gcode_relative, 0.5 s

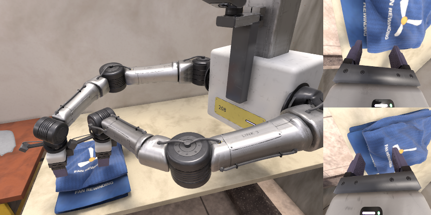R 656 -284 171, 5 -23 -97, -29 -93 21, 70. L 518 -245 170, 11 -25 -96, -30 -93 20, 70. Base. Camera 624 385 688, -45 -75 -49, -84 54 -6

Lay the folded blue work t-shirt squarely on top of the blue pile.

T1 G91 G1 X4.0 Y2.0 Z-13.9 A0.5 B0.1 C0.1 S65.6
T2 G91 G1 X-7.4 Y3.3 Z-13.7 A0.5 B0.5 C0.0 S66.0
M100 (base) 0.1 0.3 0.0
